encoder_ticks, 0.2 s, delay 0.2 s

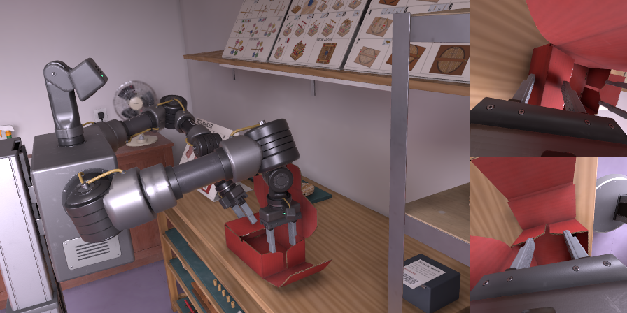R joints 104 13 -115 91 -68 12 73, 545 -117 87, 1 0 -100, -100 -9 -1, 58. L joints 98 29 -115 115 -42 -20 -2, 535 95 76, 36 -38 -85, 8 -90 44, 53. Torso joints 687. Base. Camera 38 -1128 720, 34 89 -30, 92 -38 -9
3226,2191,742,3089,1278,2189,2883,58,3167,2380,740,3361,1574,1816,2028,53,687,0,0,2048

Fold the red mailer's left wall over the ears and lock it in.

3213,2189,735,3080,1285,2184,2876,60,3188,2186,689,3261,1381,1856,2141,43,686,0,0,2048
